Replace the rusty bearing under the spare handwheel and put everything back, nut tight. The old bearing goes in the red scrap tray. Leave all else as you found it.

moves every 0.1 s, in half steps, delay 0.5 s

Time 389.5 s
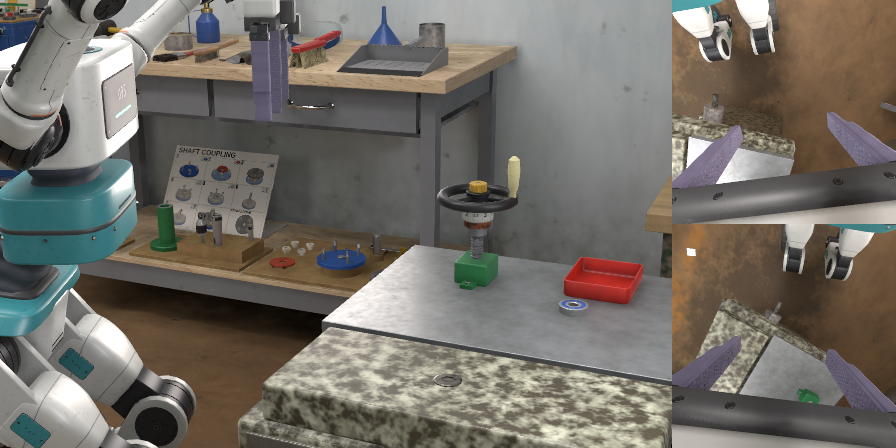C517 R471576638500600500506500600128e420522585 L469591725500600500505500600128e429536787

hold
B500500504
B500500514
B500500528
R501500502 L499500502 B500500542
B500500554
R501500502 B500500563
B500500569
R499500502 L501500502 B500500572
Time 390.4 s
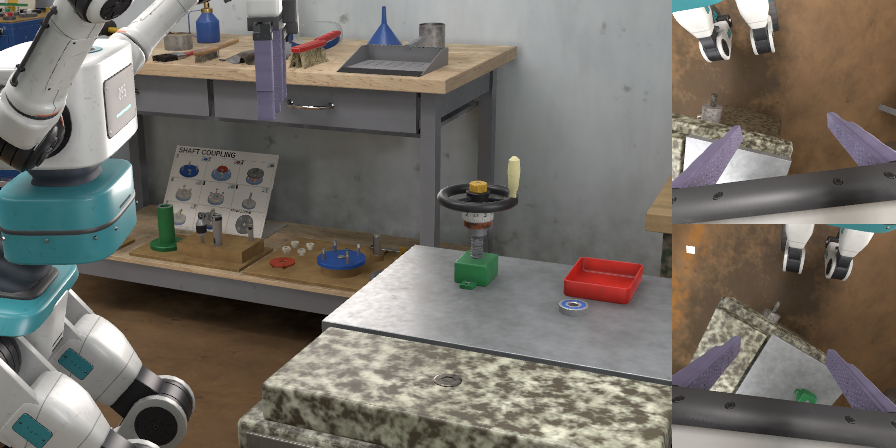C517 R473576642500600500501500600128e424522587 L467591729500600500501500600128e424536790

B500500572
B500500569
B500500564
B500500556
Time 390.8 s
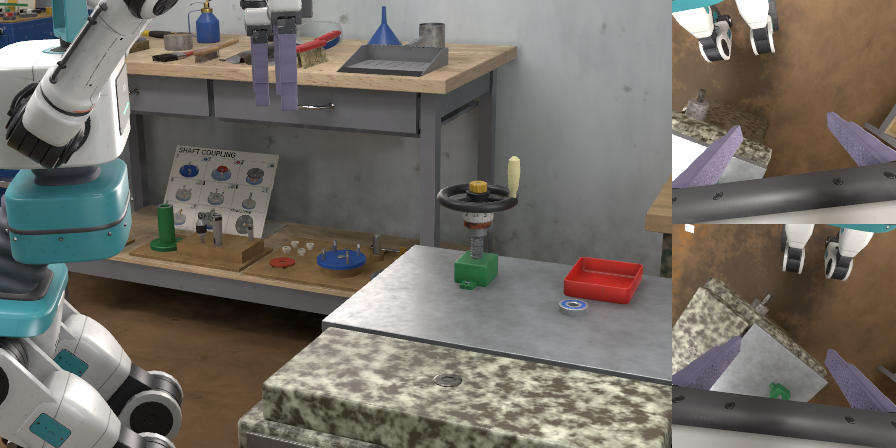C517 R478576662500600500483500599128e440522599 L456591747500600500482500598128e403536798

L499500498 B500500545
R501500498 B500500533
B500500519
L502500499 B502500506
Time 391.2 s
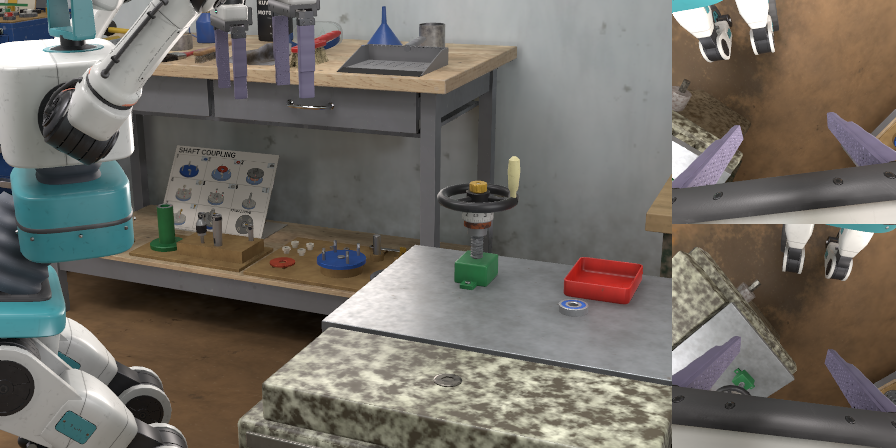C517 R479576686500600500462500593128e455522616 L440591764500600500462500593128e377536803

R501500498 B509500500
B521500499
L502502501 B534500500
B545500501
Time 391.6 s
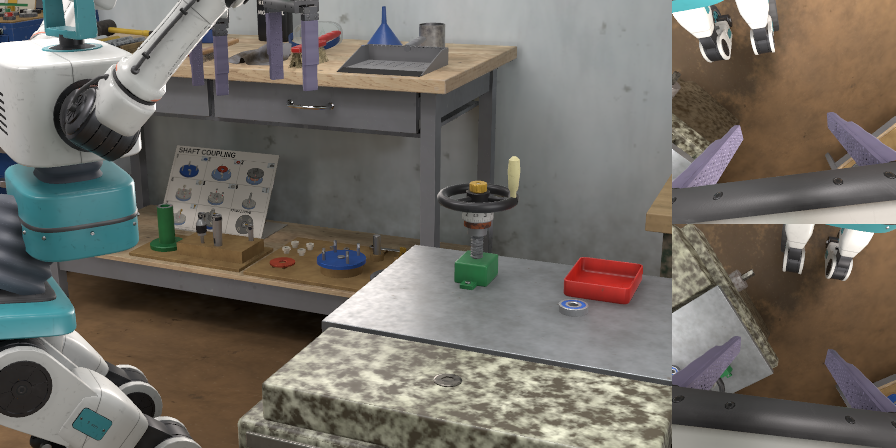C517 R478576698500600500453500588128e462522625 L430591771500600500452500588128e364536803

B554500501
B559500501
B562500501
B563500501
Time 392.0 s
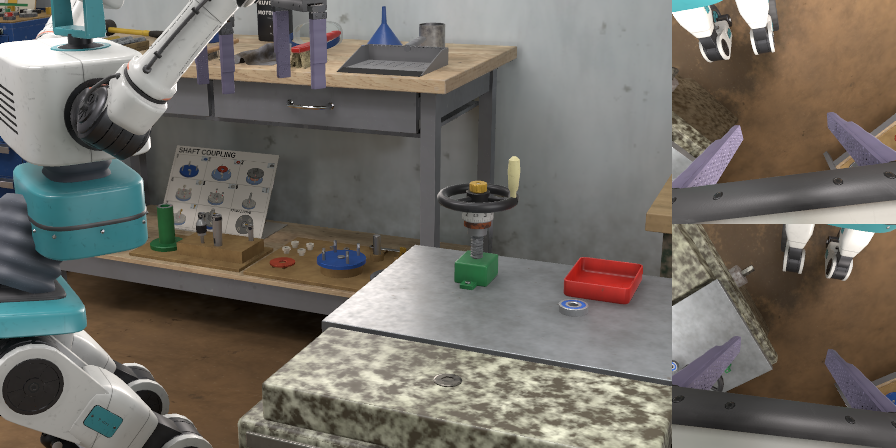C517 R485576701500600500453500588128e469522629 L438591775500600500452500588128e371536807

B562500501
B557500501
B549500501
B540500500
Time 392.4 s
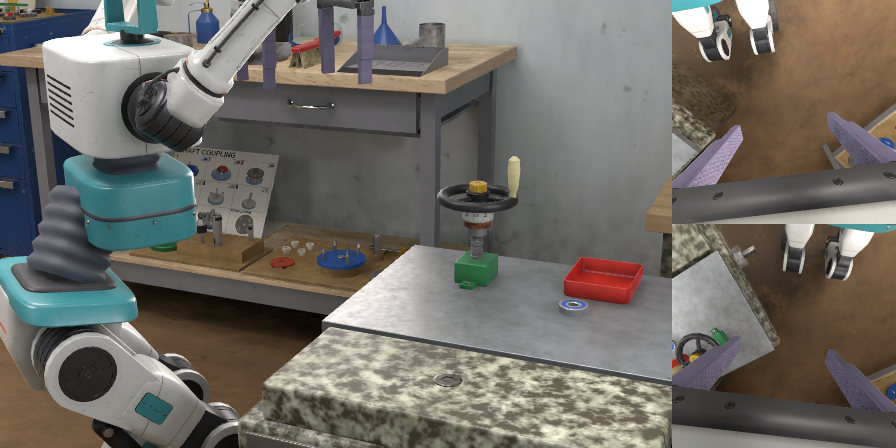C517 R507576713500600500452500588128e491522641 L460591787500600500452500588128e393536819

B529500500
B517500500
hold
hold
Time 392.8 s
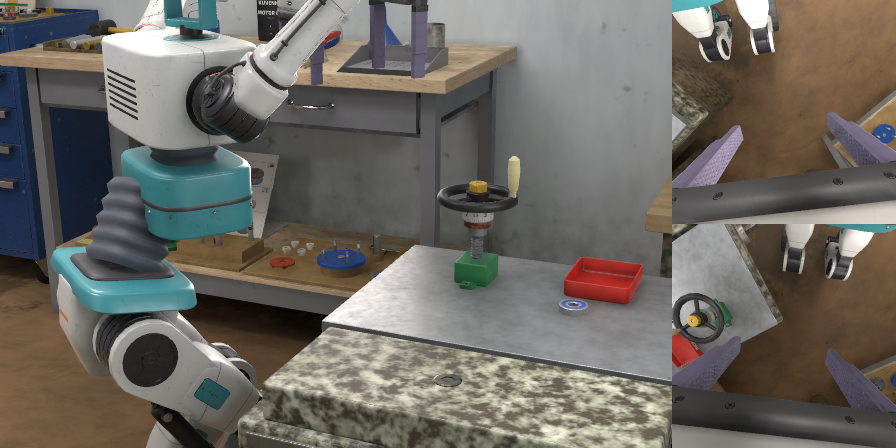C517 R530576726500600500452500588128e514522654 L482591799500600500452500588128e415536831

hold
hold
hold
hold
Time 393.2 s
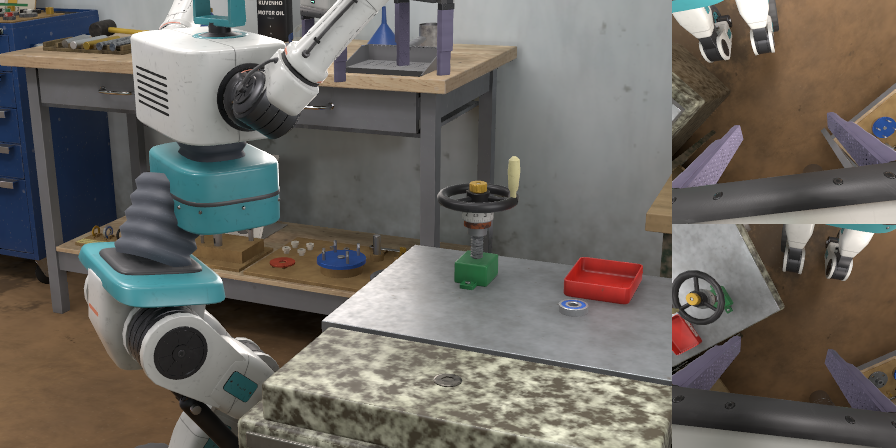C517 R537576730500600500452500588128e522522658 L490591804500600500452500588128e423536835

hold
B501500497
B502500489
B505500478
B508500468
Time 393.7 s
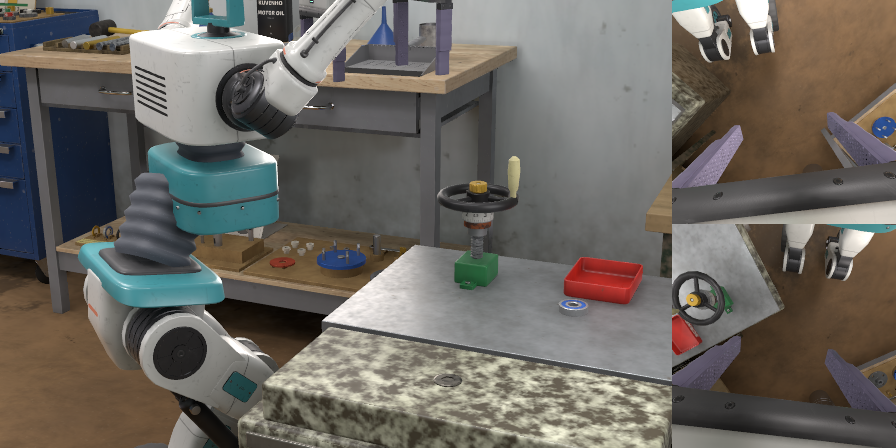C517 R537576730500600500452500588128e521522658 L489591803500600500452500588128e422536835

L502500499 B510500458
R501500498 L502500499 B512499450
L501500498 B513499442
B515499435
B516499430
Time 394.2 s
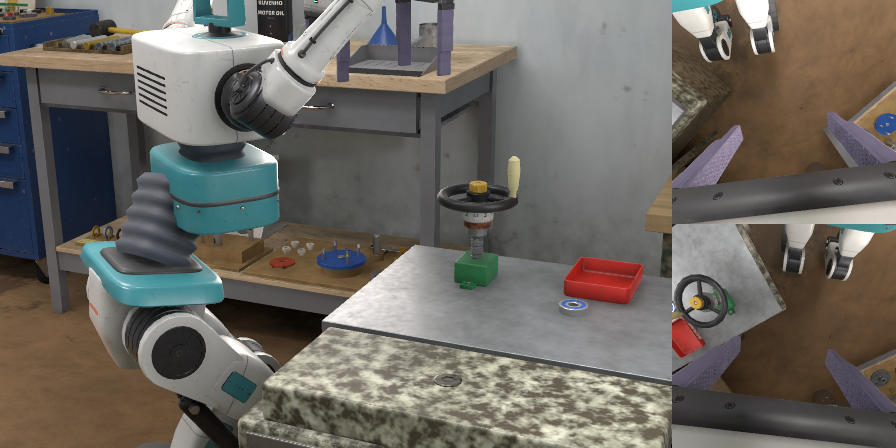C517 R538576727500600500455500589128e520522655 L493591802500600500455500589128e427536835

B517499426
B518499423
B519499421
B519498421
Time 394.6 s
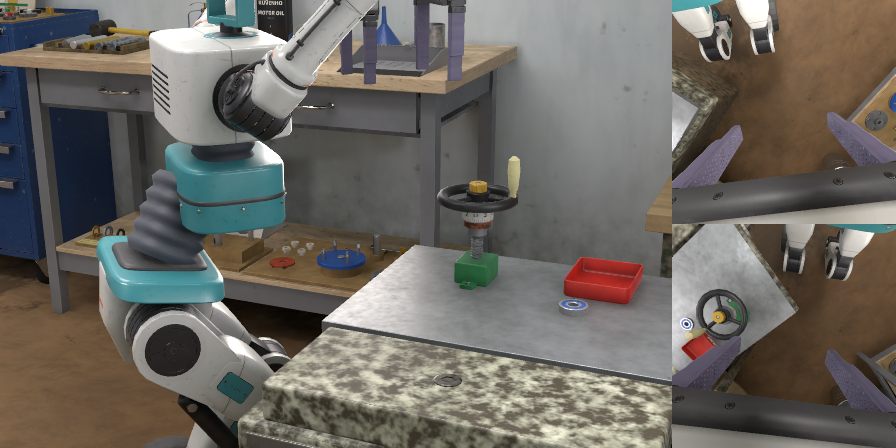C517 R545576709500600500471500596128e513522640 L513591791500600500471500596128e458536835

B518498422
B517499425
B516499429
L500500500 B515499434
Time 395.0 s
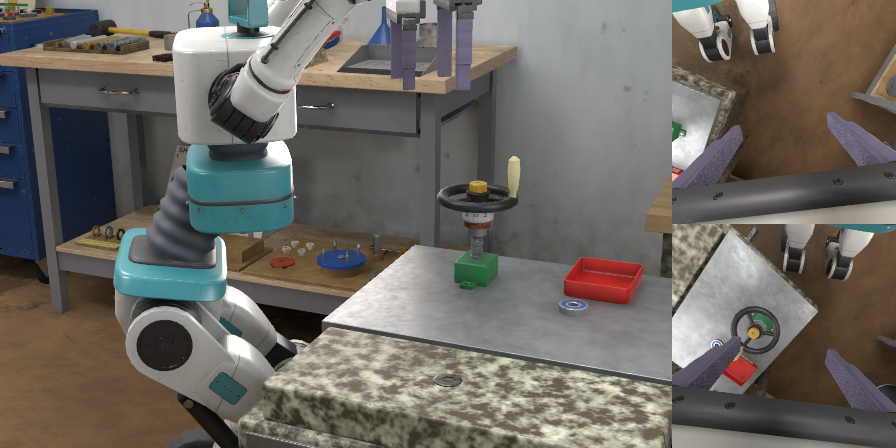C517 R548576686500600500494500600128e502522625 L536591772500600500494500600128e494536828

B514499440
L500500500 B512500448
B510500457
B508500466
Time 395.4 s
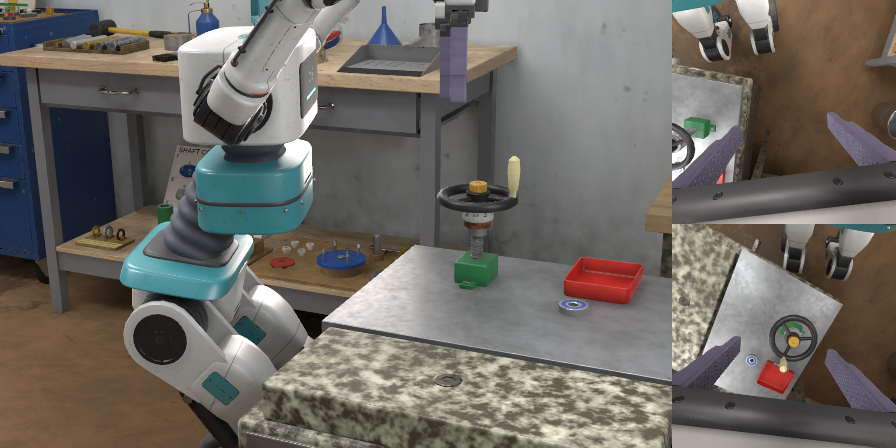C517 R546576661500600500518500598128e487522613 L555591748500600500517500598128e526536812

B506500475
R501500502 L499500502 B504500485
R501500504
hold
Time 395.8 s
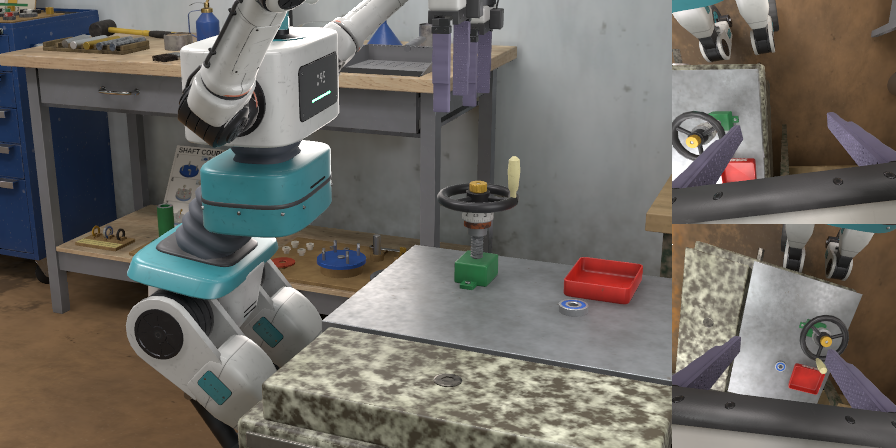C517 R541576644500600500535500594128e475522607 L565591728500600500534500594128e546536797

hold
hold
hold
R506510500498502492496 L504504505496514499491
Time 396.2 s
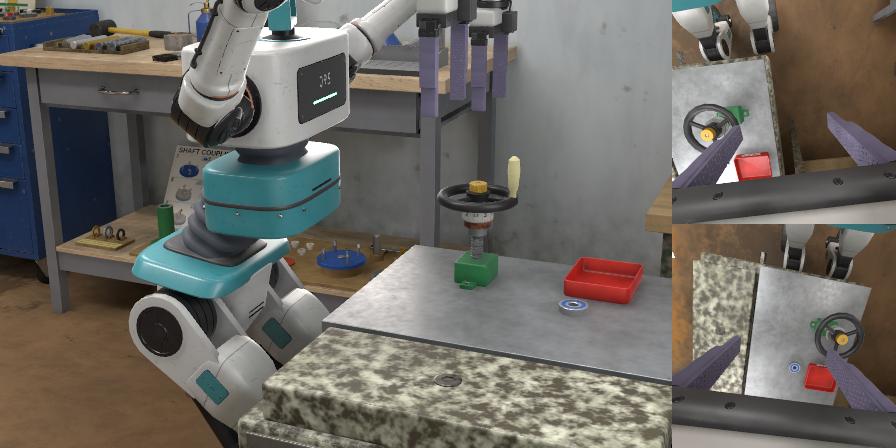C517 R538576638500600500541500591128e472522606 L568591720500600500540500591128e552536792

R515522500497506484490 L509510510491528498480
R525536501494512475500 L512512513487536498500
R534546500493516464486 L512512513484542496468
R540548502494522454500 L513514515486544494500
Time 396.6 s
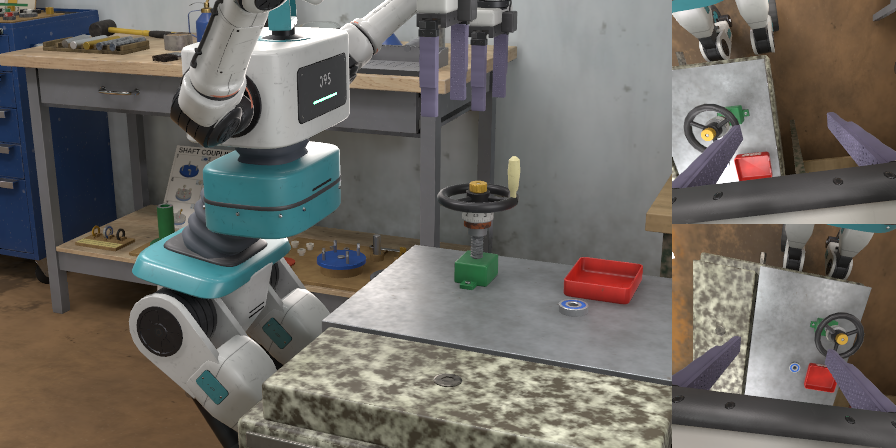C517 R539576638500600500541500591128e472522606 L568591720500600500540500592128e552536792

R545544503498528444495 L513514515485544492487
R541536504504532444500e465512475 L515514514485544492500e489534541
R533526507513534446496e477518473 L515514514485544492489e486532538
R528516508522538454500e483516480 L515514514486544489500
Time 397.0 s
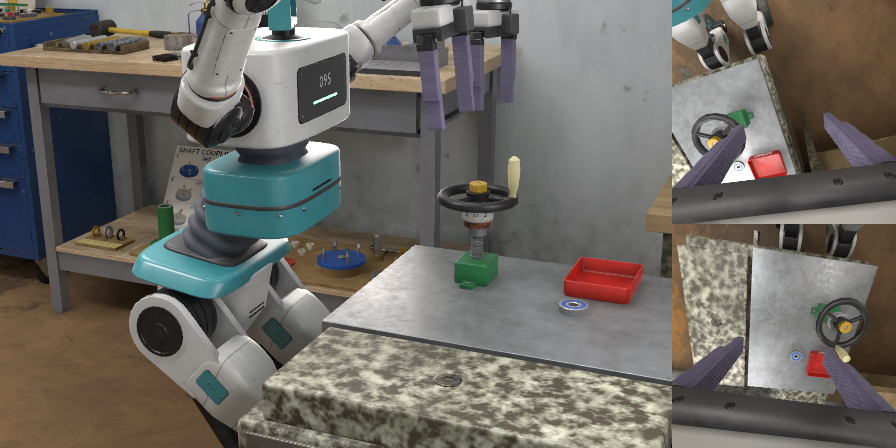C517 R544583638518598495548496588114e467523603 L570593723500600491563507578097e552543800

R521510508530540462495e497526476 L513514515486544488488
R516508506538542468500e503530474 L513514515485544486500
R516510504548544473495e502524479 L515514514485542486492
R514508506556550479500 L512512513487536485500
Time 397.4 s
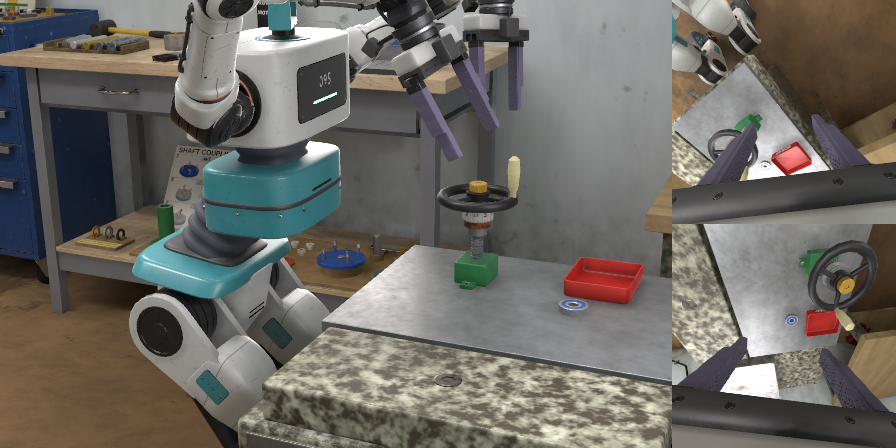C517 R553592639554583488560471574105e460525598 L573596726501598479585510551073e550551809

R513508509564554483496 L512510511490530488500
R512508511571558487500 L506504507496518493500
R510506514576560490495e512520490
R510502518577564493500e516512497
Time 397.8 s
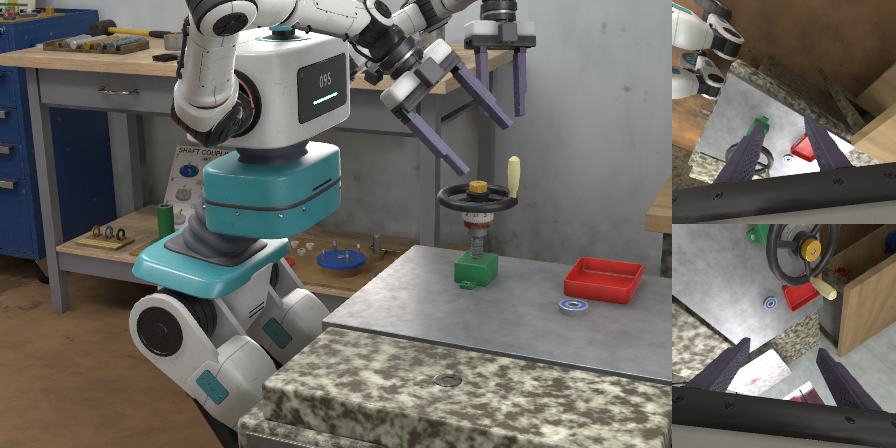C517 R557594640570570489568438541095e459530593 L576599729502594467598505520053e546559817

R507498523579566497495e521508502
R506498527575566500500e528500508
R507494531573568501496e534494517
R507492536570570502500e539488524
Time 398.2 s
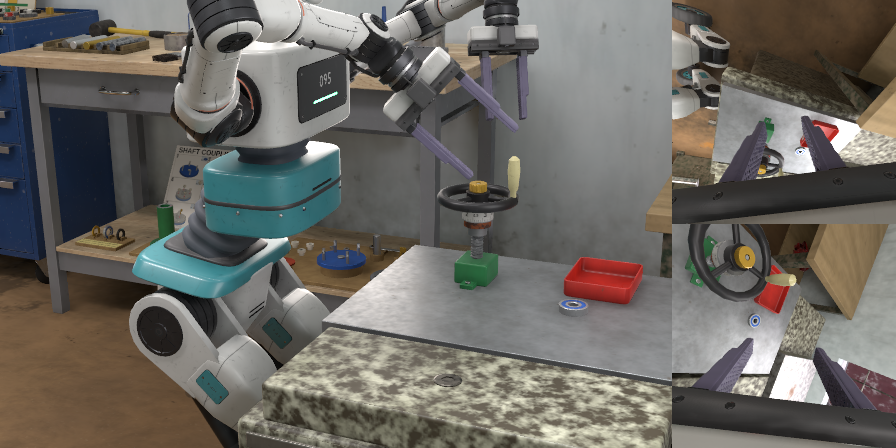C517 R559595643574567494563427475086e462535591 L578601730502593463600500505053e544562819

R505492536568572503495e540486528
R503496539566572503500e540484534
R503498539562572506495e541484538
R503502539560574511500e541484540
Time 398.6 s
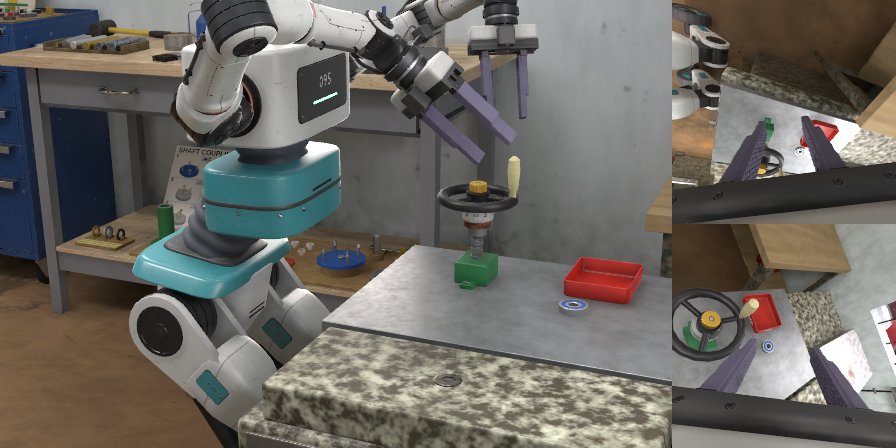C517 R561595648573568495538453420077e466535591 L578600730502593463600500506053e544562819

R503506537557574514496e544488541
R500512535551572518500e541492540
R498516534549572523495
R497518530542570529500
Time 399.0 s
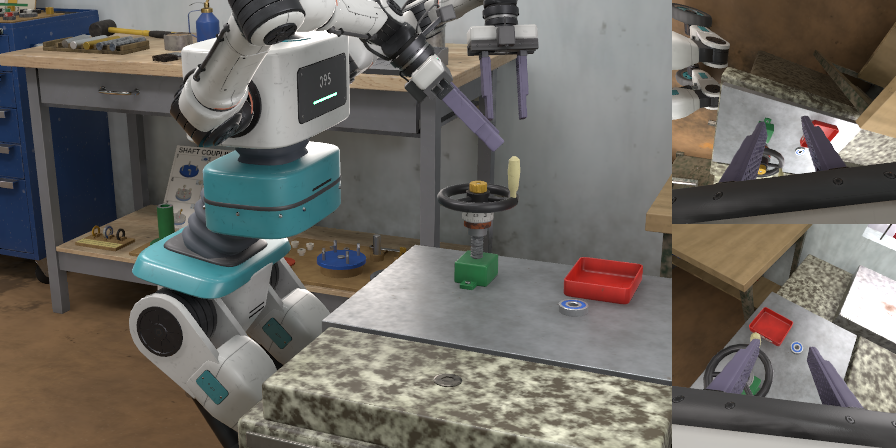C517 R562594657567574492481507402067e477531600 L578601730502593463600500506053e545562819

R494518527538566535495
R489516526532564536500
R485510525526560538496
R486504523517552537500
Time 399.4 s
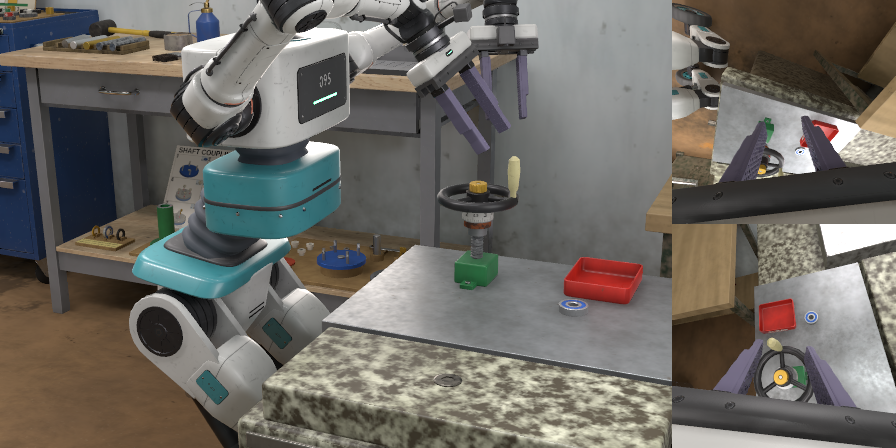C517 R562596665551586491430534437058e487530609 L578601730502593463600500506053e545562819

R486498517512544534495
R489496512508532525500
R494496508505520515500
R497498505502510508500
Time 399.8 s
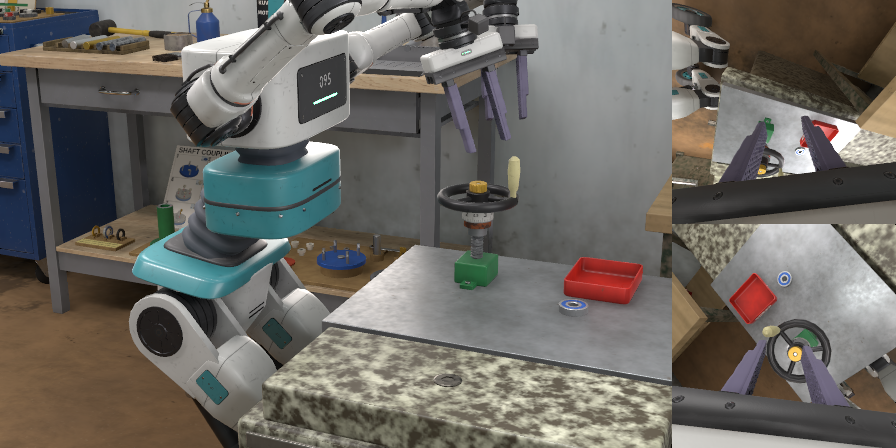C517 R560599671521598496403521486049e496532617 L578601730502593463600500506053e545562819

hold
hold
R499512498
R499526498500500500497
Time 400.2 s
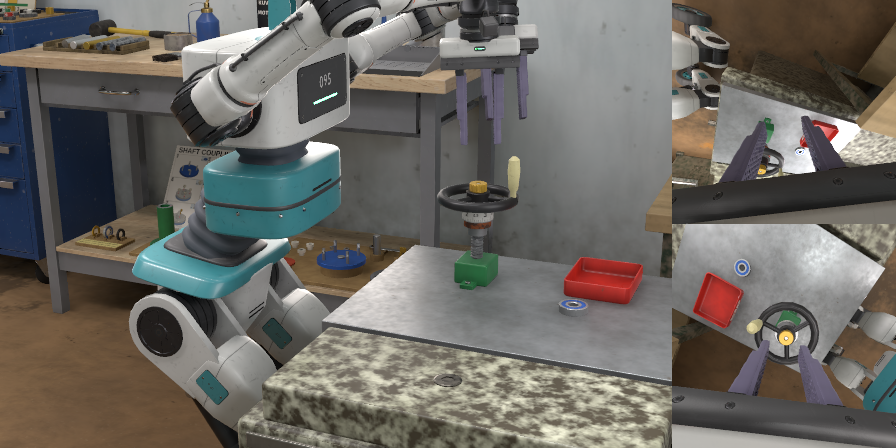C517 R557598674501600500401501513044e501534623 L578601730502593463600500506053e545562819

R499548498
R500566500
R499568498
R499558498
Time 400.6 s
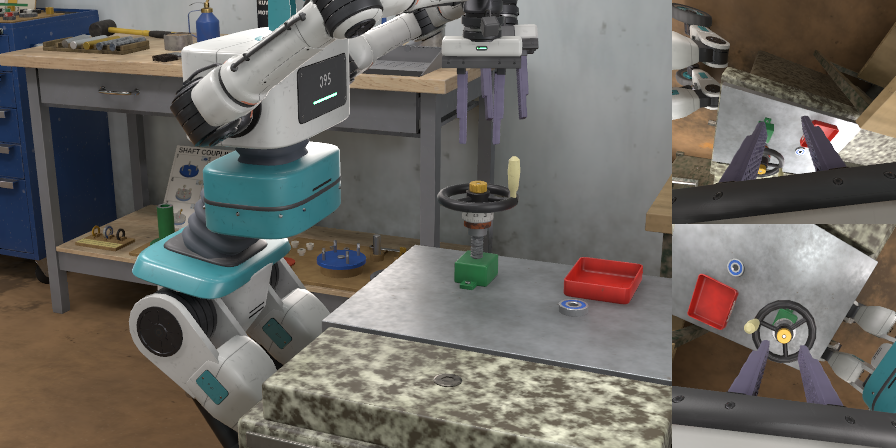C517 R557599674500600500401500514044e502534623 L578600731502593463600500506053e545562819

R500544500
R500528500
R500514500
hold
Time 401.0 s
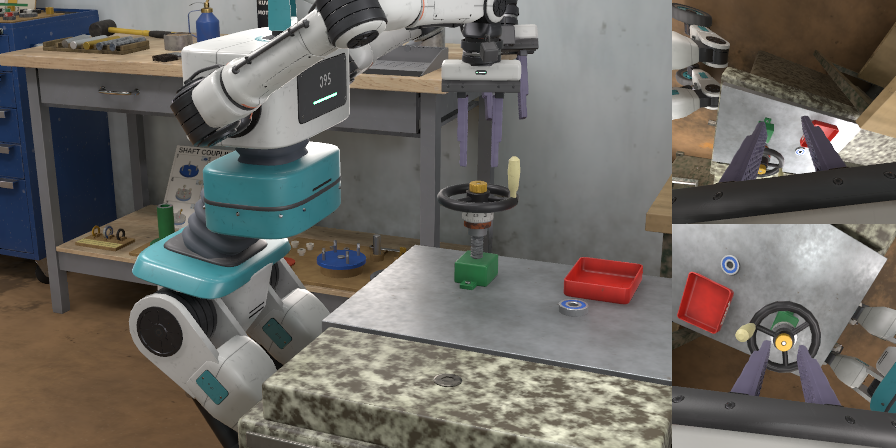C517 R557610674500600500401500514041e503538622 L578601730502593463600500506053e545562819

hold
R500498500500500500460
hold
hold
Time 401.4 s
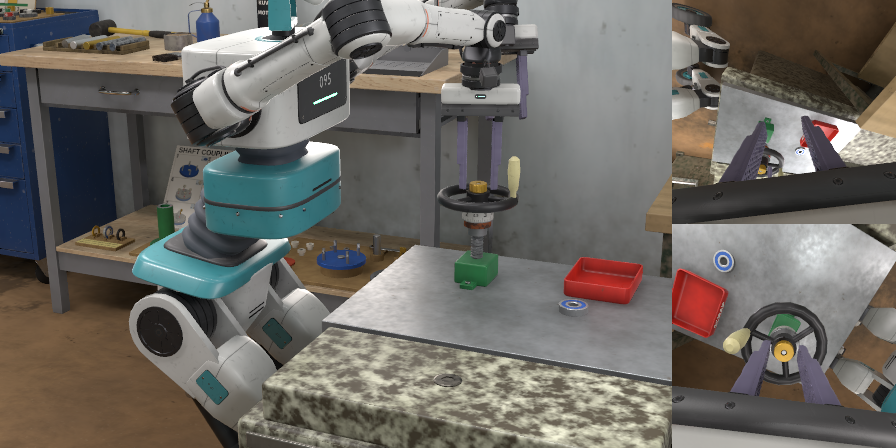C517 R557619674500600500401500514041e505541620 L578601730502593463600500506053e545562819

R500500500
hold
hold
R500500500500468500500
R500500500500432500500
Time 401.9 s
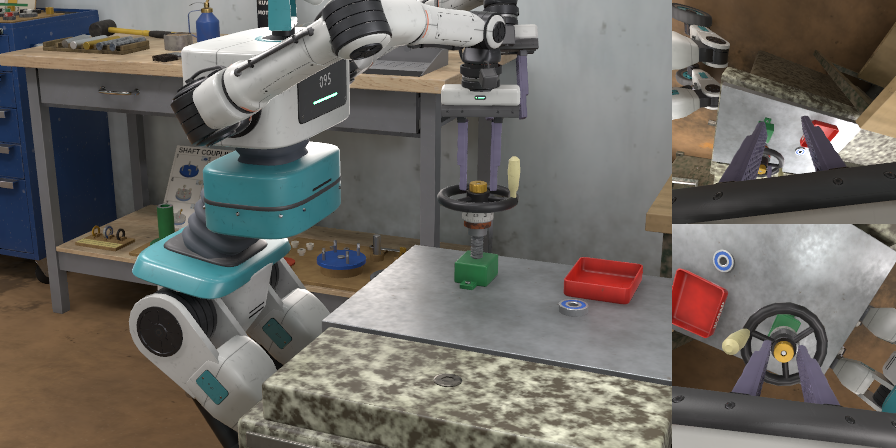C517 R557619674500600500401500514028e505541620 L578601730502593463600500506053e545562819

R500500500500408500500
R500500500502396499500
R500500500502390499500e505518490
R500500500500390500500
R498500501502390499500
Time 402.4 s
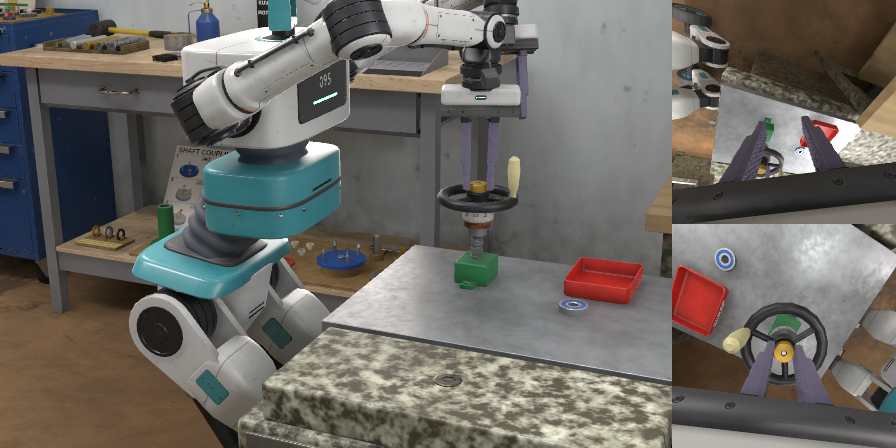C517 R557619674500600500400500498028e506543620 L578601730502593463600500506053e545562819

R498500501502390499500
R498500501500390500500
R498500499502388499500
R498500499502388499500 L500500500
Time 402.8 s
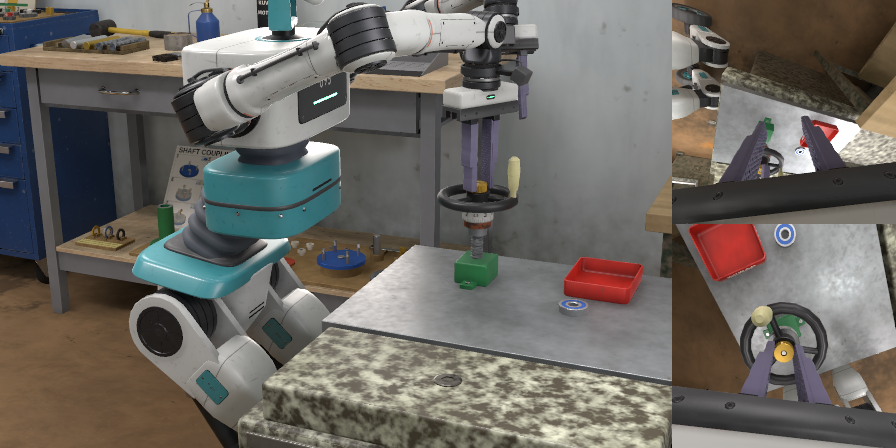C517 R557619674500600500430500428028e507547618 L578600730502593463600500506053e544562819

R498500499500390500500
R498500499501390502500
R498500499501390502500
R498500499500390500500
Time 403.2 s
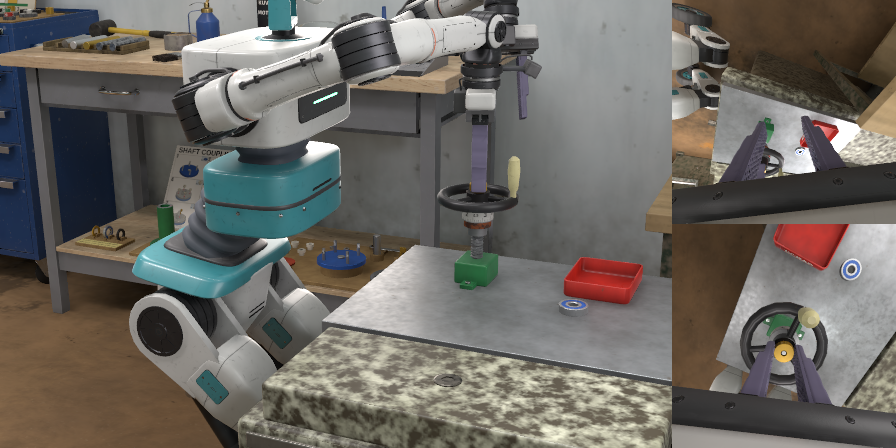C517 R557619674500600500506500400028e509552616 L578601731502593463600500506053e544562819

R499500498500390500500e505510503
R499500498500390500500
R499500496500390500500
R499500496500390500500
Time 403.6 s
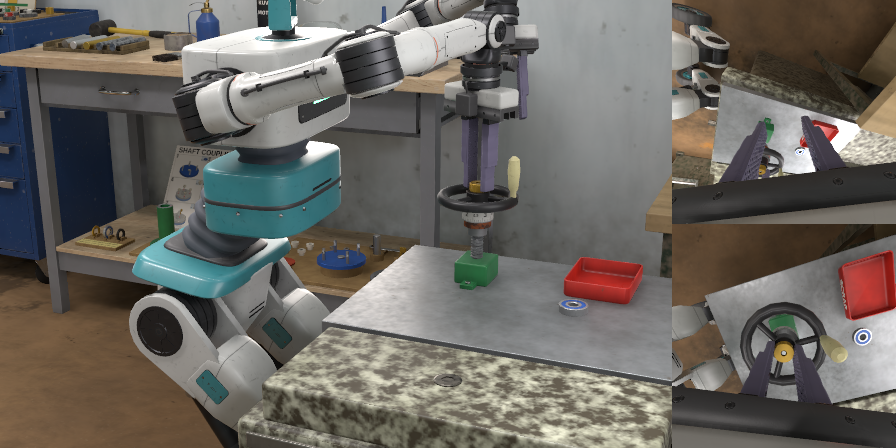C517 R557619674500600501578501438028e510557616 L578601731502593463600500506053e544562819

R499500498500390500500
R499500498500390500500
R501500498500390500500
R501500498500390500500
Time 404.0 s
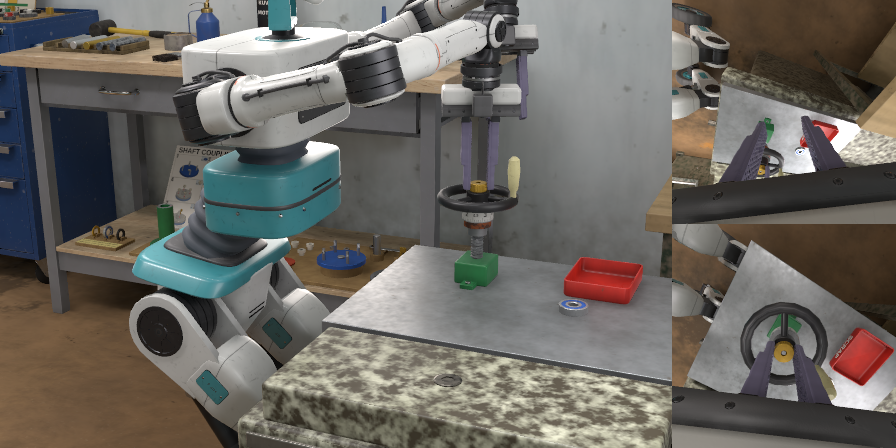C517 R557619674500600500599500516028e511560615 L578601731502593463600500506053e544562819

R501500498500392500500
R501500498500404500500
R501500498500422500510
R501500498500454500509
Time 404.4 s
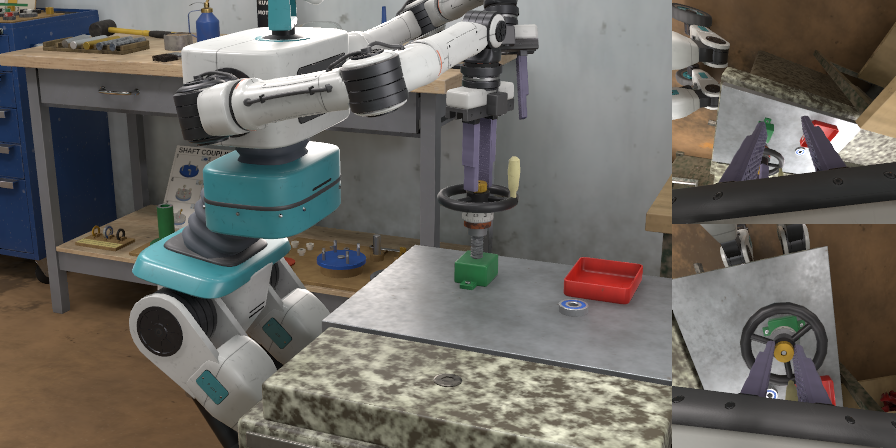C517 R557618674499600500554500584028e511563616 L578601731502593463600500506053e544562819

hold
R500500500500498500500
R501500502500506500500
R501500502500532500500e498490501
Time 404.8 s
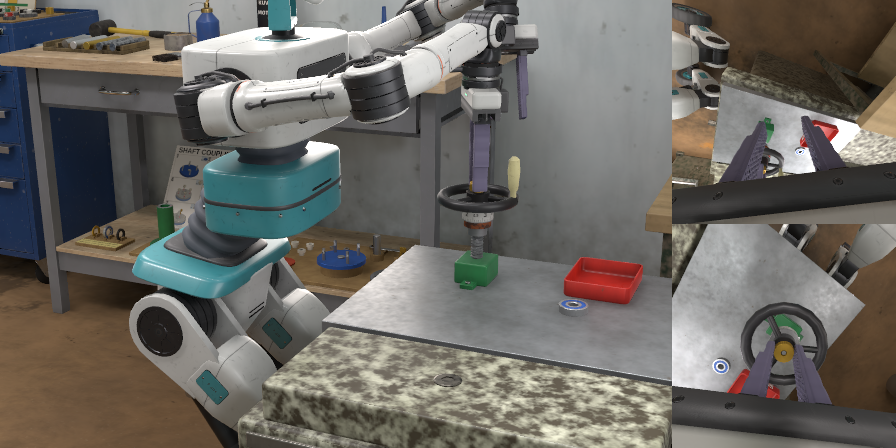C517 R557618674499600500482500598028e512565616 L578601731502593463600500506053e544562819

R500500500500564500500
R500500500500588500500
R500500500500602500500
R500500500500608500500
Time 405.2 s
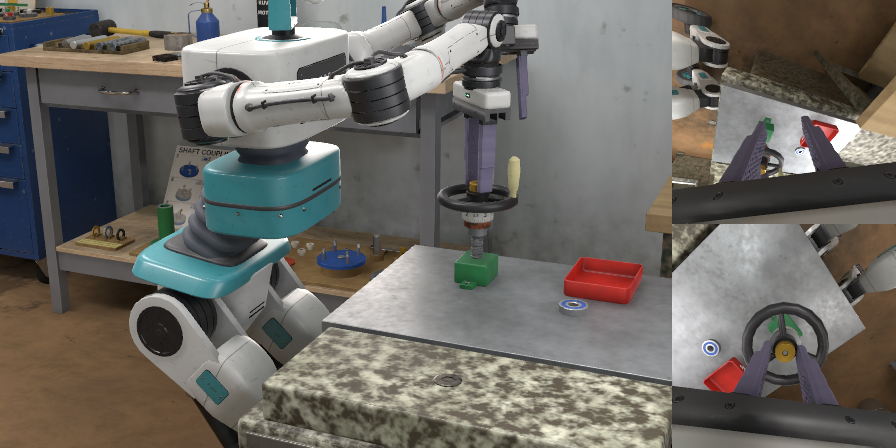C517 R557618673499600499469500595037e512565616 L578601730502593463600500506053e545562819

R500500500500610500500
R500500500500610500500
R500500500500610500500
R498500501500610500500
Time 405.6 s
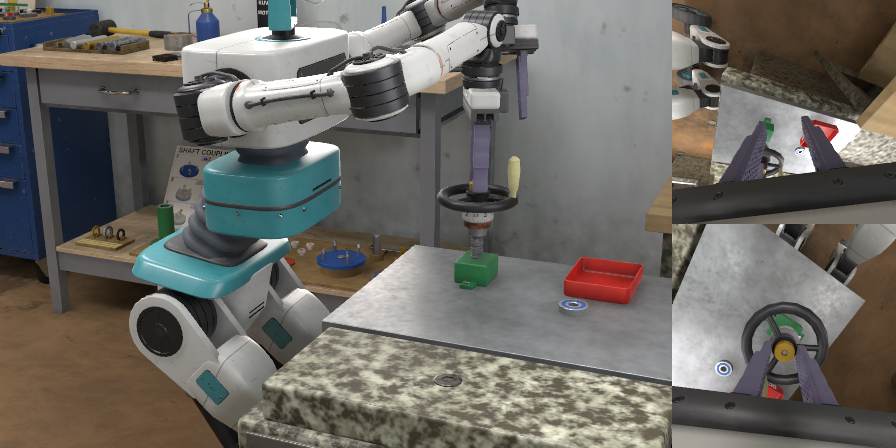C517 R557618674499600500521501598037e512563616 L578601731502593463600500506053e544562819

R498500501500610500500e496482501
R500500500498610501500
R500498500500612500500
R500500500500610500500
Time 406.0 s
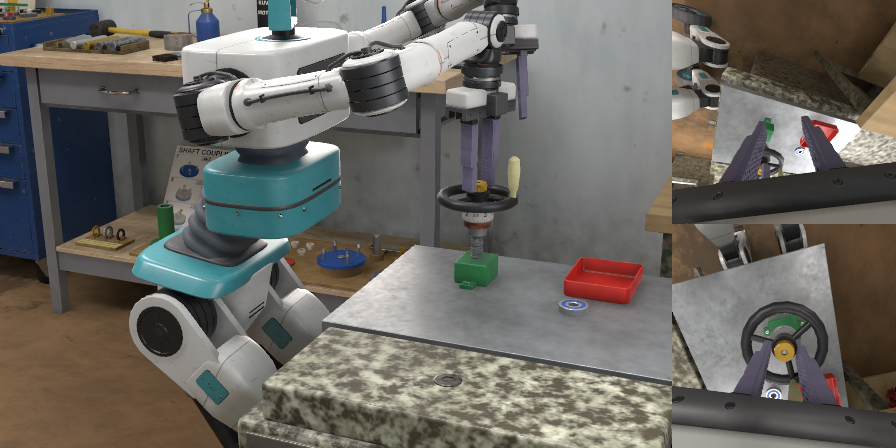C517 R557619674499600500586501551037e511561616 L578601731502593463600500506053e544562819

R500500500500610500500
R500500500500610500500
R500500500500610500500e493474504
R500500500500610500500
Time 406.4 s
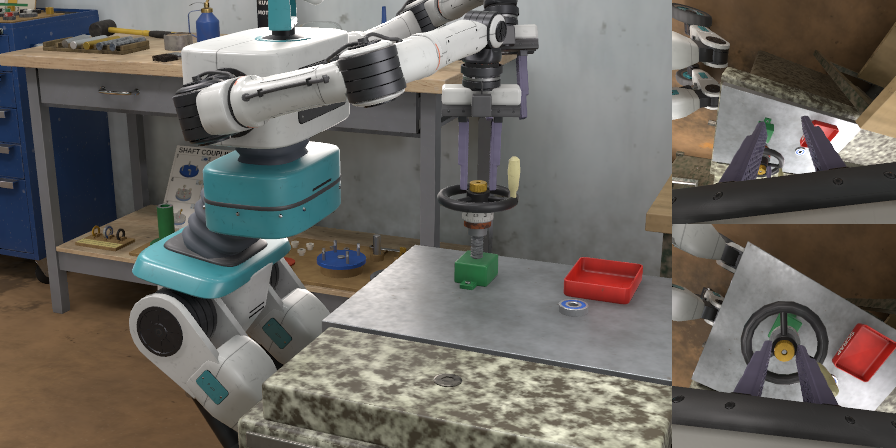C517 R557619674499600500595501470037e510557616 L578601731502593463600500506053e544562819

R502498501498610501500
R500500500498610501500
R500500500500610500500
R500500500500610500500
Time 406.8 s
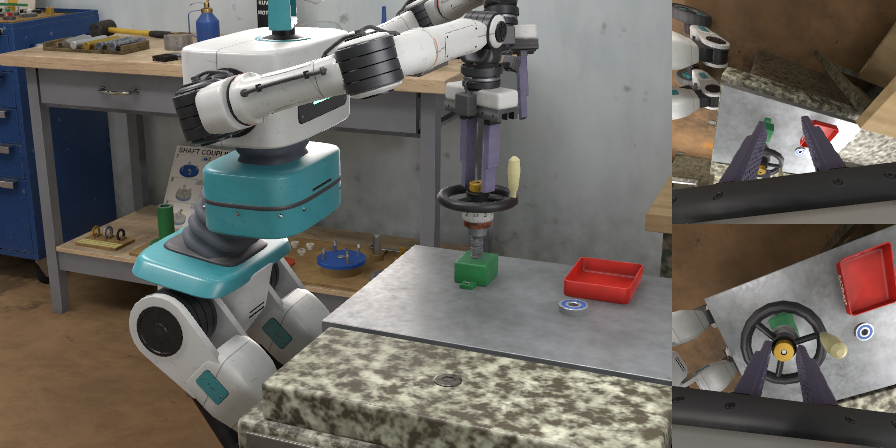C517 R557618674499600501542501409037e509553616 L578601731502593463600500506053e545562819

R500498500500610500500
R500500500498610501500
R500500500500608500500
R500500500500596500500
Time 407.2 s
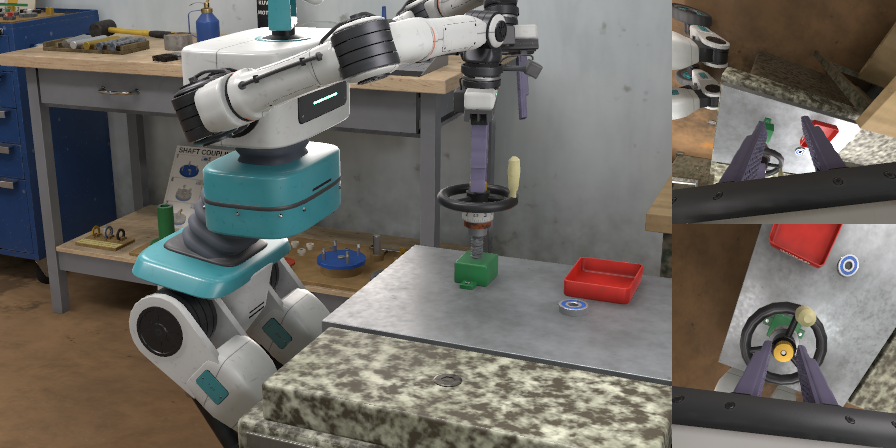C517 R557619674500600500461500408037e507549617 L578601731502593463600500506053e545562819

R500500500500578500500
R500500500500546500500
hold
hold
